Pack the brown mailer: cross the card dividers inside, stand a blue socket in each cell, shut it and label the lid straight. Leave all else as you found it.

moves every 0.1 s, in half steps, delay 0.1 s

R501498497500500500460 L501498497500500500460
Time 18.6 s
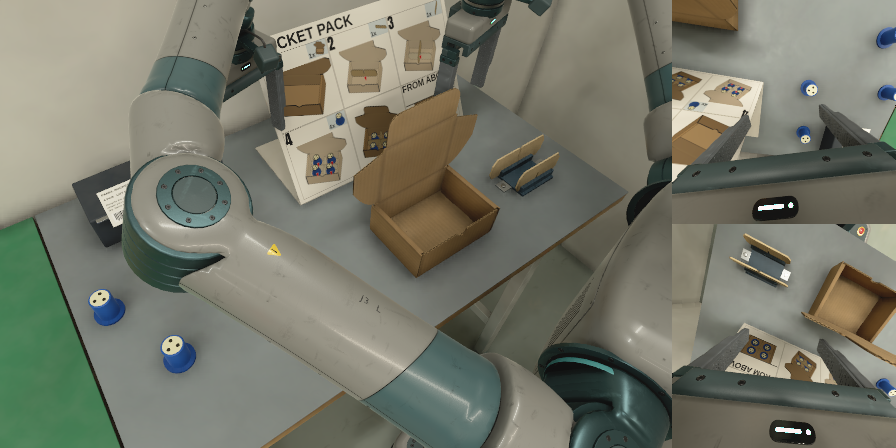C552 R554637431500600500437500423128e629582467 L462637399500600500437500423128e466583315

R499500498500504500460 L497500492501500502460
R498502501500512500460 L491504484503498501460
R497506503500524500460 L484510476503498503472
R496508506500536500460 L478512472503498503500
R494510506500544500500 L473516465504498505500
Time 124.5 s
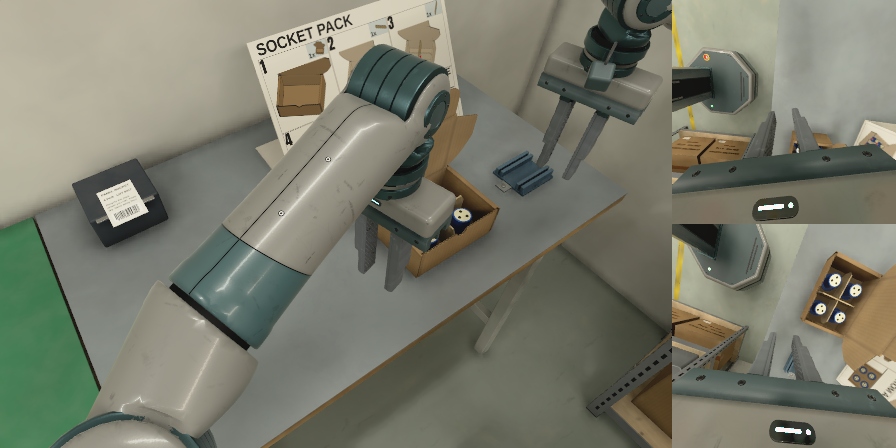C552 R580629382499600498425501567030e663577375 L511629335502600500425502566031e468585265

R429478604499524503500e403500505 L488478641506522498500e587482595
R429478604501524502500 L488478641506522498500e593494602
R433480596501522502500 L489478637506522500500e603504605
R436484587501520502500 L489480632506520500500e614508607
R444492571501516502500 L492488616504518501500
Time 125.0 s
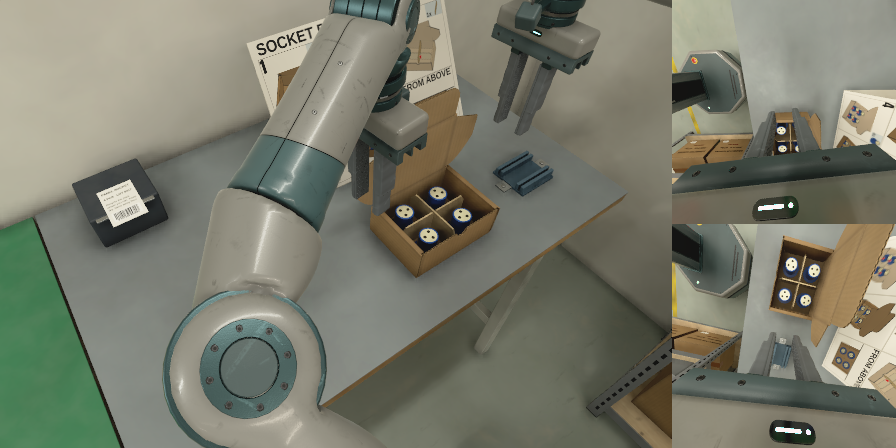C552 R566625403498600496437502577030e645577375 L509625362505600500436503577031e484582283

R447502556501512504500 L497500598504512501500
R456508538 L501510571503508501500
R465512520503504501500 L503516547
R477508508 L502512525
R487504500
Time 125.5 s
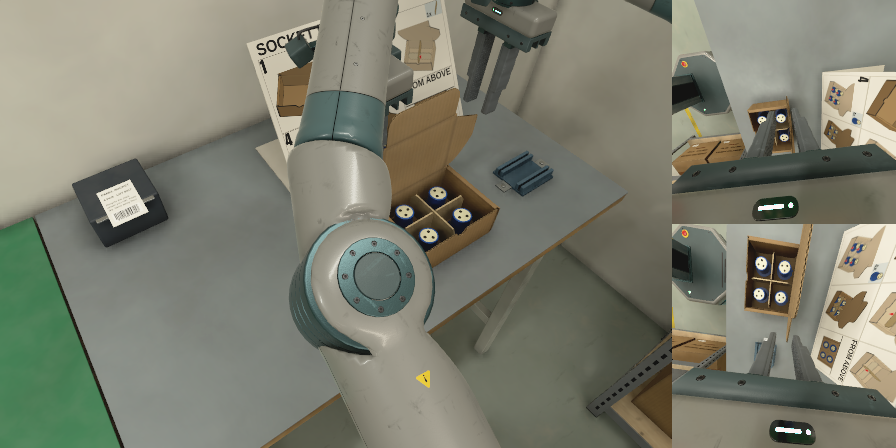C552 R556626414496600495443502582030e630579375 L509626381506600501443503582031e504585299

L500502500503500501500
L501500497
hold
hold
hold
hold
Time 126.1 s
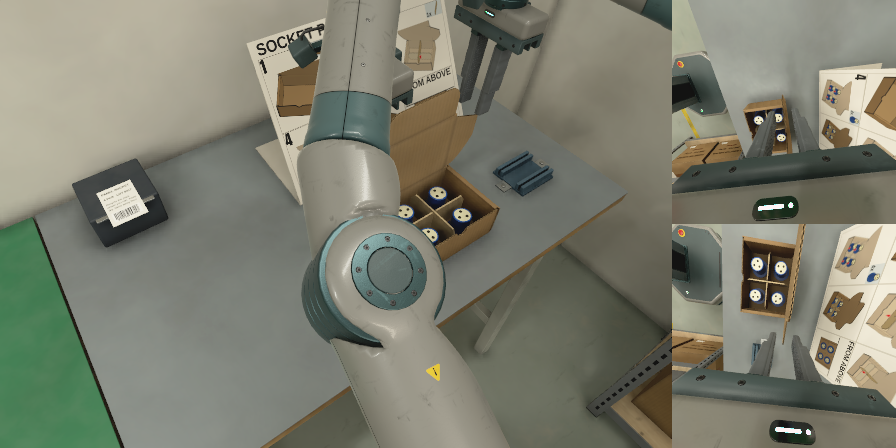C552 R555627415496600496443501582030e629580374 L509627383505600502443501582031e505586300

L498498494
hold
hold
L500498494
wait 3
R501512496 L501514496
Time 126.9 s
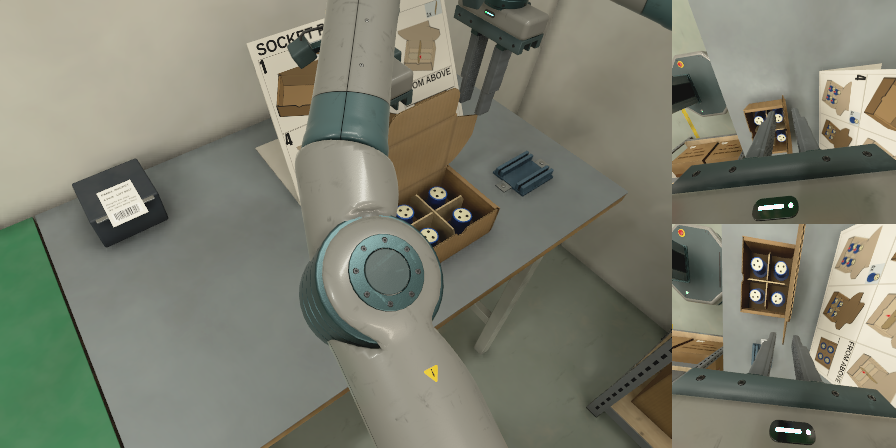C552 R555627415496600496443501582030e629580374 L509627383505600502443501582031e505585300

R501528496 L501528496
R501542496 L500542494
R499546496500498500500 L500544494
R499538496 L500538494
R501526496 L501528496
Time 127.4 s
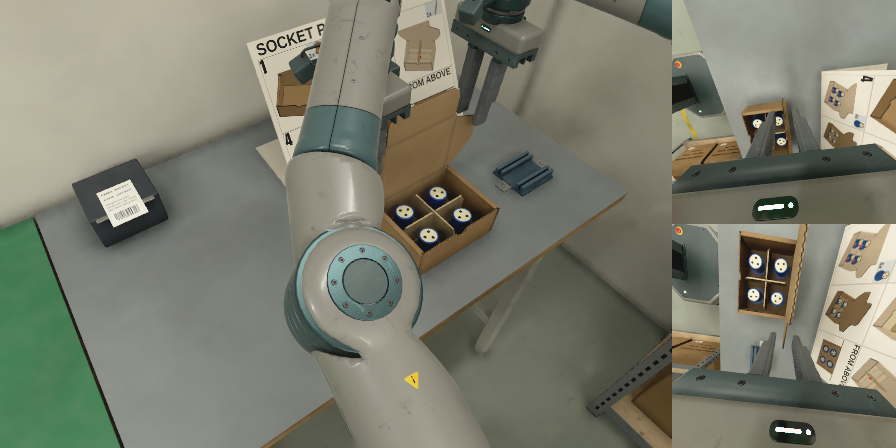C552 R555633414496600496443501582030e630582376 L509633383505600502443501582031e501588299

R501514496 L501516496
hold
hold
R499500496500500500470 L501500496500500500470
hold
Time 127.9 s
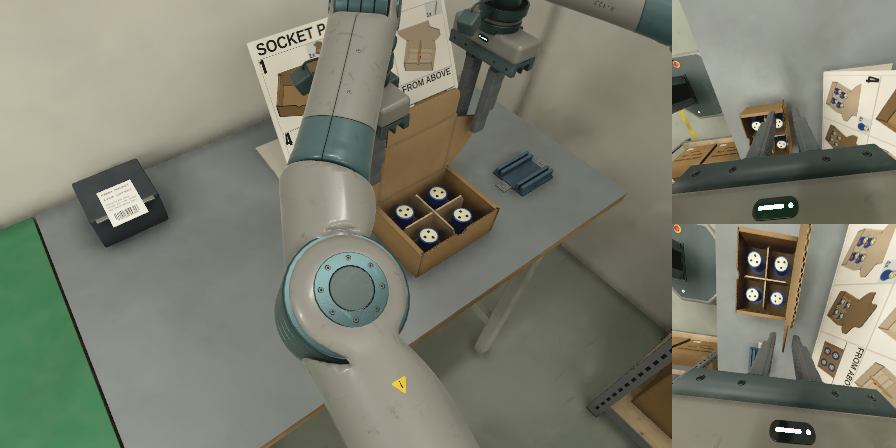C552 R555636414496600496442501582030e632584377 L509636383505600502443501582028e499590299

hold
hold
hold
R502498493500508500500 L502498493500494500500
R503498491500516500500 L504498492500484500500
R506498487502530499500 L507498489500470500500e496496493
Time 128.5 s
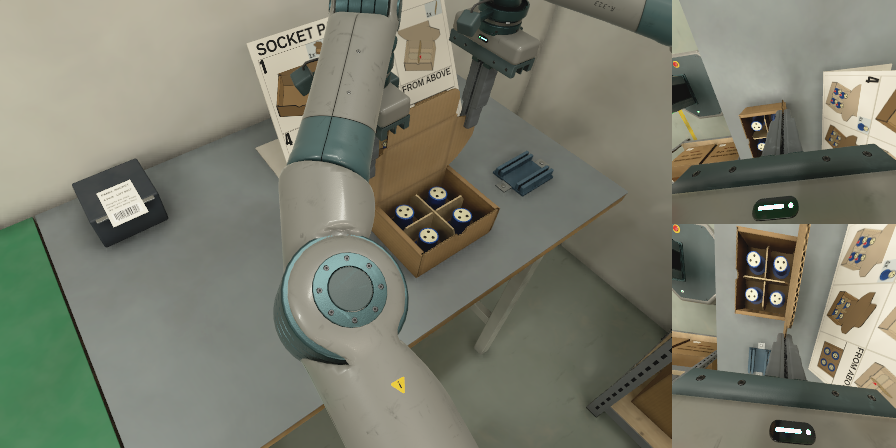C552 R555636414496600496443501582002e632584377 L509636383505600502443501582002e499590298

R508498485500540500500 L508498487500460500500e492494490
R507498483500548500500 L510498486500454500500e492492490
R506498481500550500500 L512498485500450500500
R504496482500552500500 L513498487500448500500
R504496482500552500500 L513498487500448500500
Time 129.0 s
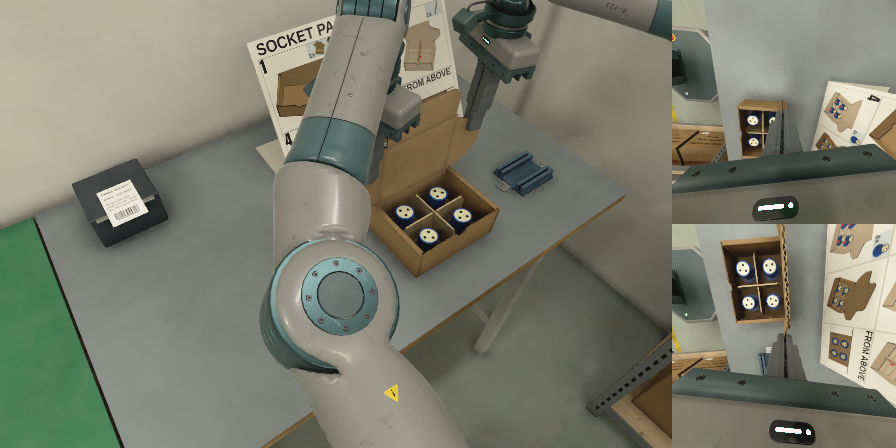C552 R556636412495600498465500594002e636582377 L511636381503600504424500565002e496588296

R503496482499552498500 L513498489500448500500
R502496480499552498500 L513498489500448500500
R500496481499552498500e497484491 L514498491500448500500
R500498481500552500500 L514498491500448500500
R498498482500552500500 L515498493500448500500e509490501
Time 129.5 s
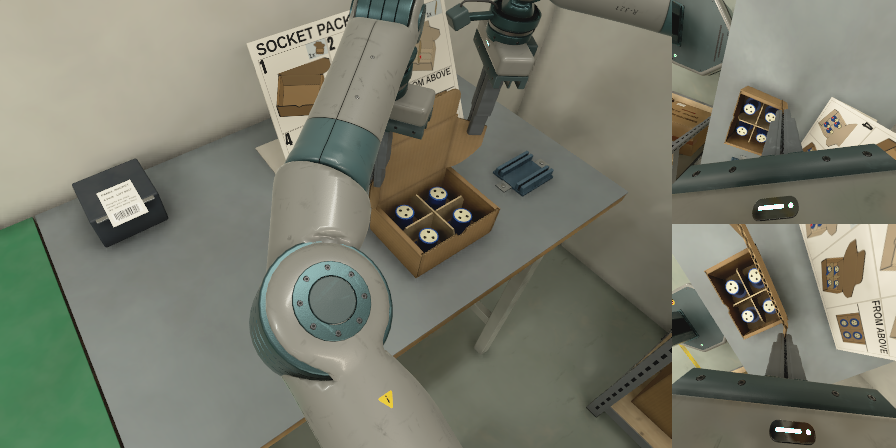C552 R556636410495600500496500600002e638579376 L513636379502600505408500538002e495587294

R498498482500552500500 L515498493500448500500
R496496482499552498500 L515498495499448498500
R496496482500552500500 L513498496500448500500
R496498482500552500500 L513498496500448500500
R496498480503552501500 L515498495503450501500
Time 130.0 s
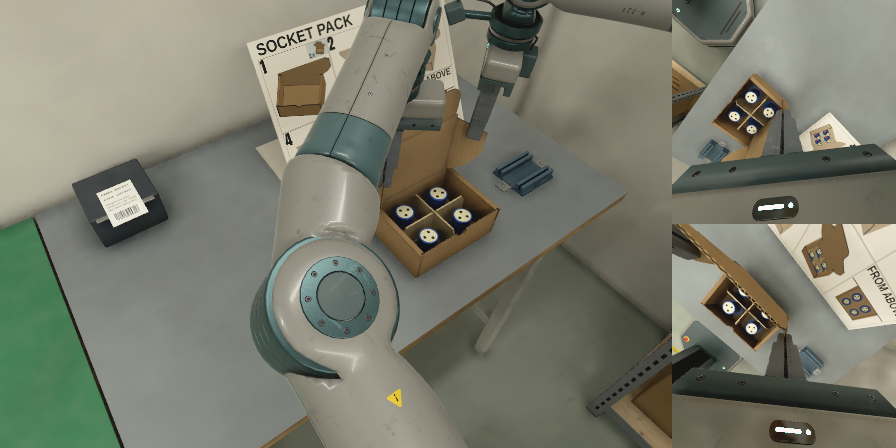C552 R556636406495600502534500594002e639576374 L516636379500600505400500501002e496585294

R496498480503550503500 L515500495505450503500
R495500478506550504500 L517500494508450504500e502486493
R496502476509548508500 L518502492512450504500e497480486
R500504475513548513500 L520504489517452507500
R503506472516544518500e541472484 L523508486523456511500
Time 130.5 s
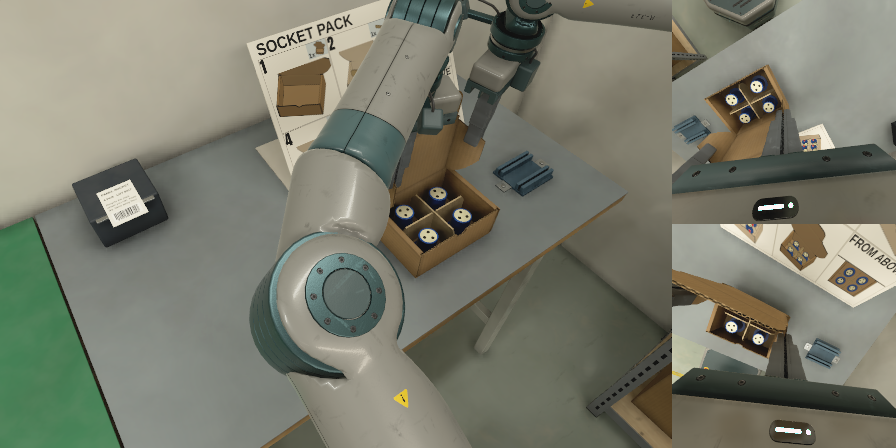C552 R555636403494600507563499578002e641572373 L519636379496600508405499468002e496582293

R505508471522540520500e549470484 L521510482528460514500
R509512470525534525500e558470483 L523514480533466516500
R513516468530526528500 L521518476538474519500
R515522470535518530500 L520522472541484522500
R519526468537510530500 L520526470542492524500
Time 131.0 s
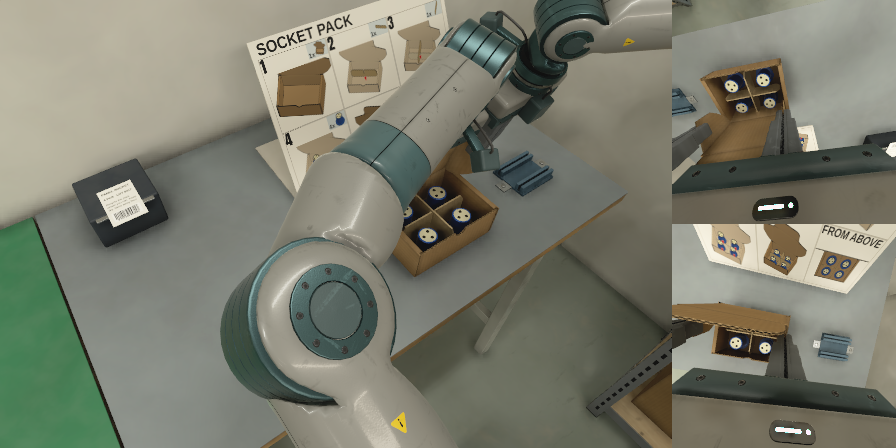C552 R556638398483595525581499559002e651566369 L524638376483595524417499445002e493575286

R520528470537504528500e554504499 L517530469540496527500
R518532473539502527500e548524511 L516532472539498527500
R516534478541500528500 L513534475541498528500
R516534478539500527500 L513534475541498528500e523484505
R513530481536500526500 L509532478536498526500e524492515
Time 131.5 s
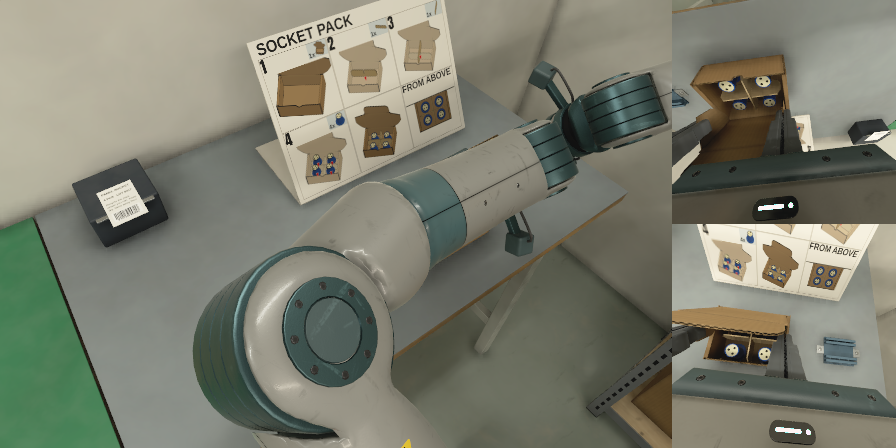C552 R559644393466580550583500556002e663567368 L527644372466580549418501442002e492569280

R511526482528500522500 L509528482530500521500e526498521
R506520487522500516500 L504520488522500516500
R503512491514500510500 L503514491516500509500
R502506493
hold
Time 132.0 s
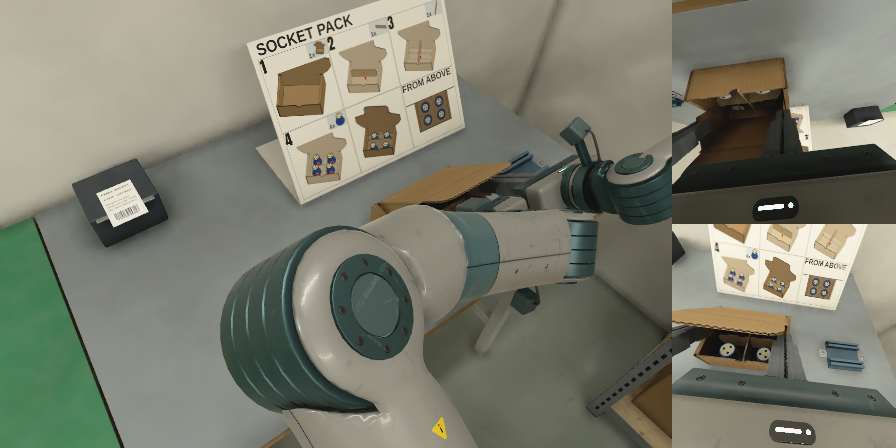C552 R561649391456563564583501556002e664573372 L529649369456563564418501443002e496568283

hold
hold
hold
L499498496500498500516
hold
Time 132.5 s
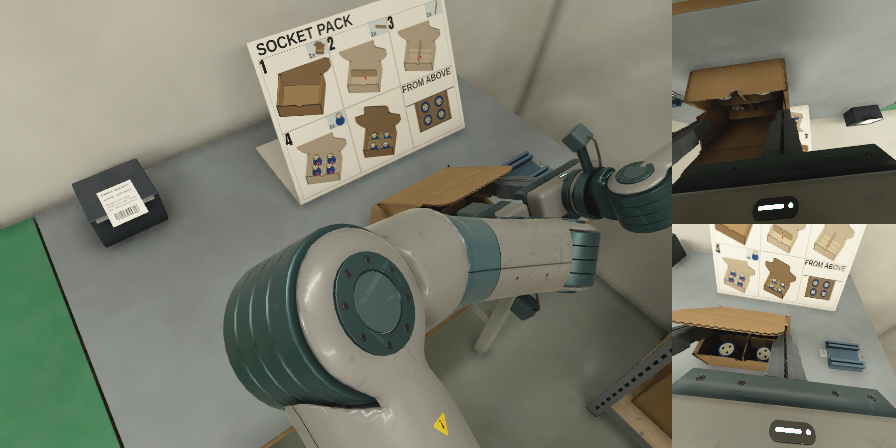C552 R561650390455562565583501556002e664573373 L529650369456562565418501443003e496568283

hold
hold
L505490490500502500500
L515476474496504499500
L506460456494510494500
L479450437491520486500
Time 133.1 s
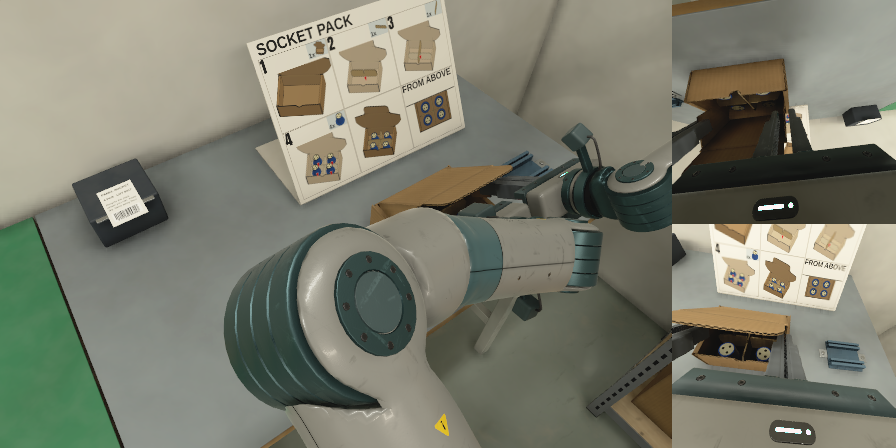C552 R561650391456562565583501556002e664573372 L530649368456562564418501442018e496568283

L447452436490528476500e375498367
L423458448488534470500
L422468475489536466500
L434478510488538464500
R499498498501500502500 L446484539490538463500
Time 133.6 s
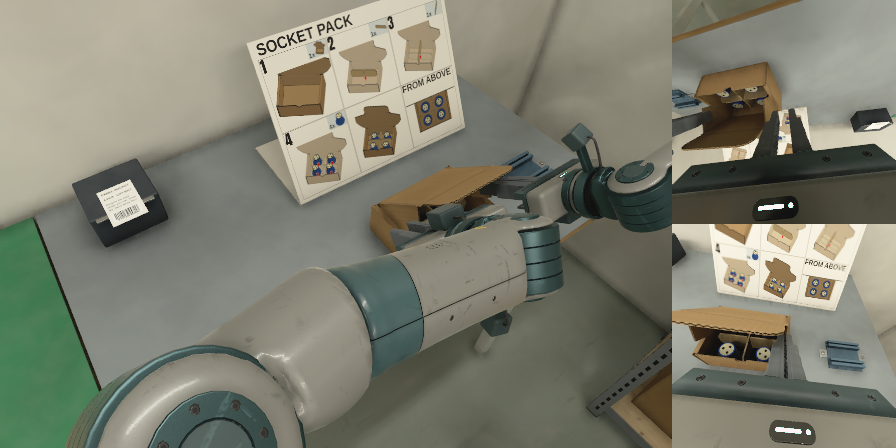C552 R561650390456562565583501556002e664573373 L521641358476572565410509457018e476567260

L454486558490538465500
L456488565492538465500
L459488566492538465500
R501498497 L466490568492538465500
L484496571492540465500
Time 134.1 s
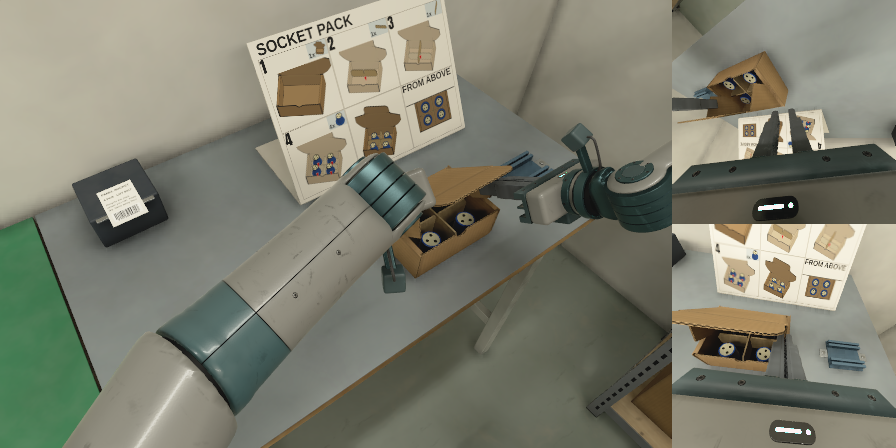C552 R561650390456562565583501556002e664573373 L512639368511579561407529479018e463582253

L513506576492540465500
L546518580492540465500e527590607
L570528584492538465540
L588536587493536466540
L592544581493528473540
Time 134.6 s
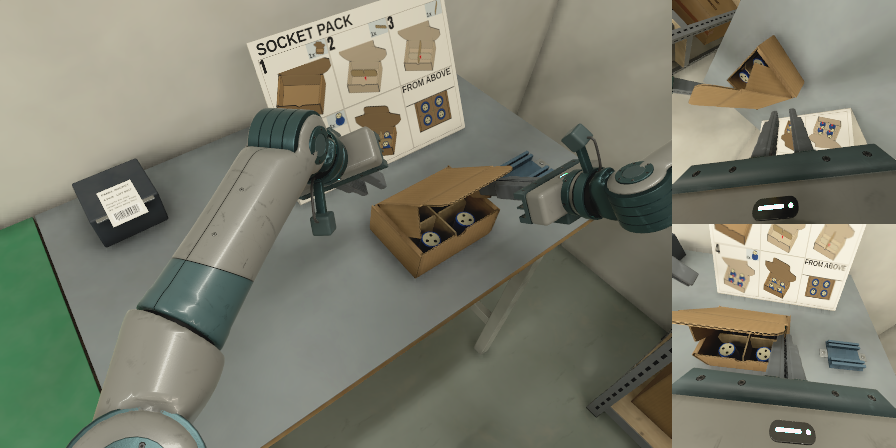C552 R561650390456562565583501556002e664574373 L514640383544576548414550500036e464600268

L591552571496518482526e567560600
L578554550
L556546528
L534538508
R499498498 L518532496
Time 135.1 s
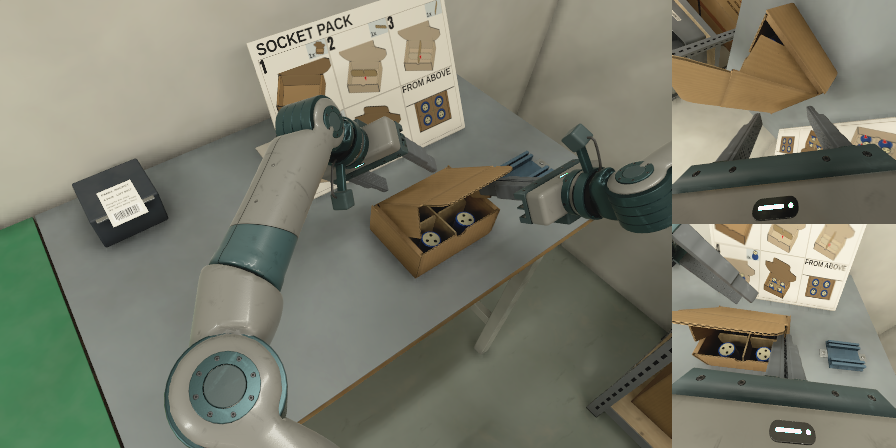C552 R561650390455562565583501556002e664574372 L530650396559571539421561509084e475611286

R499498498500500500516 L508522493
L502512493
hold
hold
R507490489
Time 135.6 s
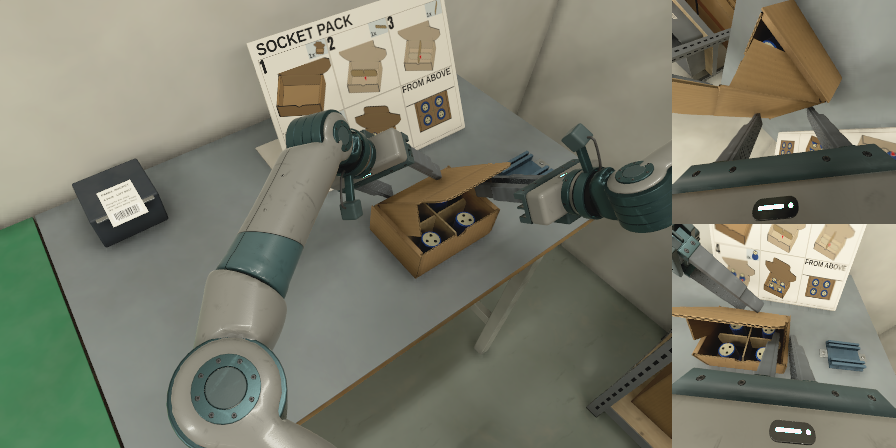C552 R561650390455562565583501556018e664574373 L532654396559571540421561508084e474613286

R518476473497502497500
R526454445494502494500e511452471
R527434415488502489500e507426451
R513420392485500488500e492410437
R490410383485500488500e471406432
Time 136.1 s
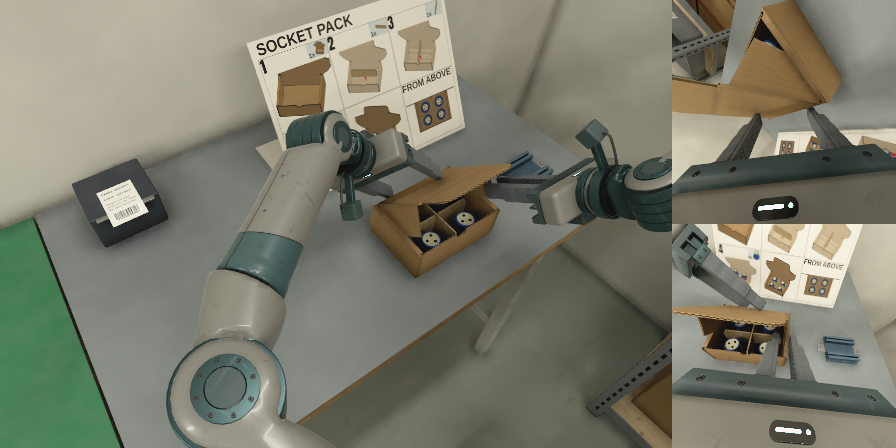C552 R564645384457565563583501555018e666568369 L532654396559570540421561508084e474613286

R465412400489500491532e451416436 L503502495
R441422431e437434449
R437442462
R446462484
R465478497
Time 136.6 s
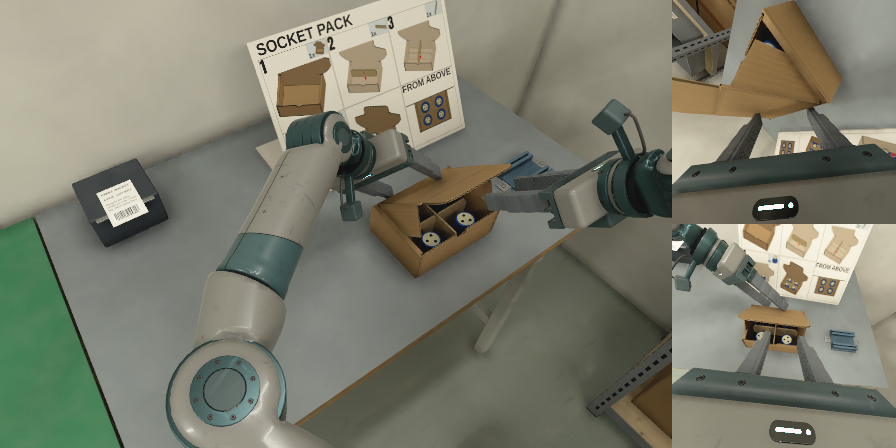C552 R558629368461571559583500555050e658553357 L532654396559570540421561508084e474613286

R481488500
hold
hold
hold
R495504504
R492510507500498500500
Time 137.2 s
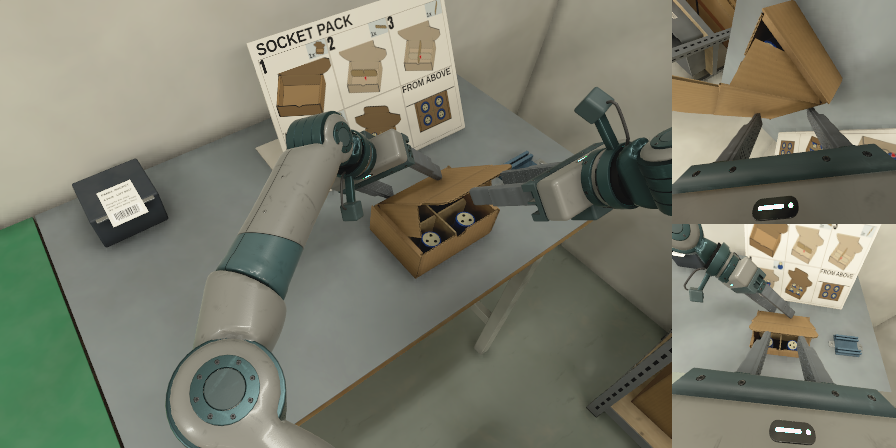C552 R553627368461571558583500555050e655551356 L532654396559570540421561508084e474613286

R492516507
R496518501
R502522493
R507528489
R507534489
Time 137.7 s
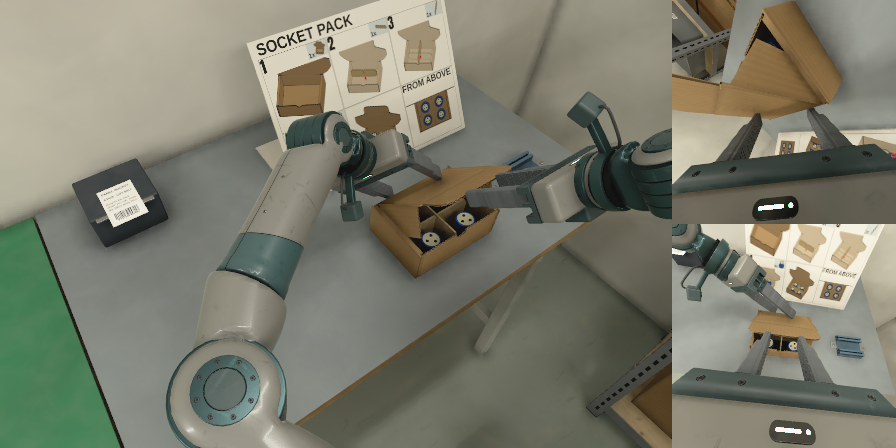C552 R552629368460571558583500556050e653553358 L532654395559571540421561508084e474613286

R506540492500500500500e482510510
R504546494
R501552497
R500556500
R497558503
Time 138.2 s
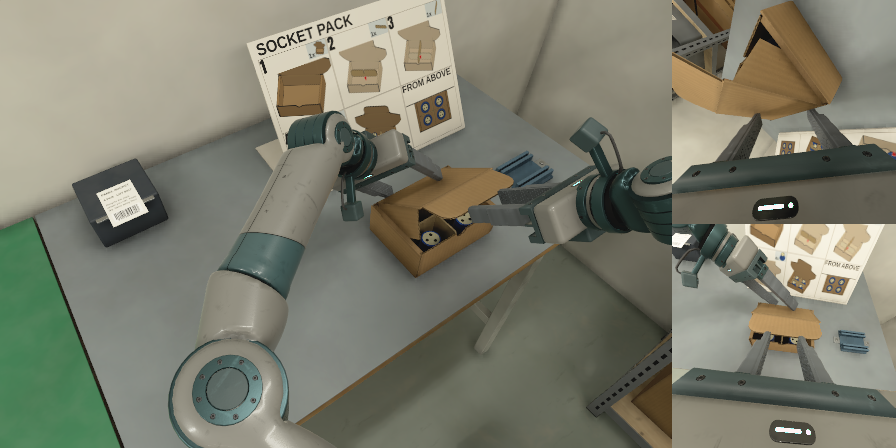C552 R554635366460571558583500556050e651554359 L532654396558571540421560509084e474613286

R492554509e470528523
R491550511e469528521
R488546515e469528521
R487544517e472532524
R485544520e474532523
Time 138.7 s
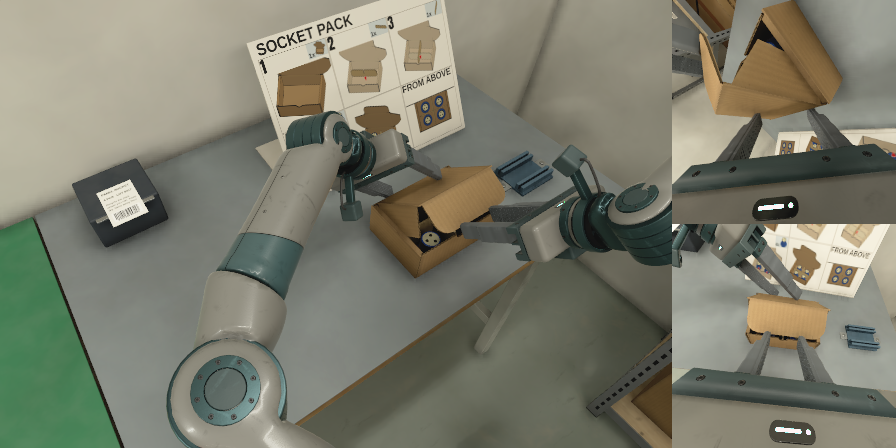C552 R553646367460571558583500556050e646559363 L532654396559570540421561509084e474613286

R484538522
R486532522
R487524519
hold
R496508506
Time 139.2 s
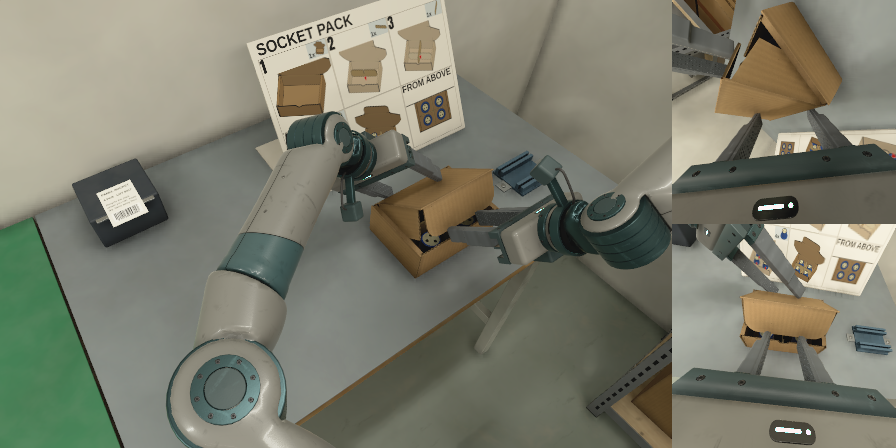C552 R550653371460571558583500556050e642564367 L532655396559571539421561509084e474613286

hold
hold
hold
L499504498
L499512498
L499520498
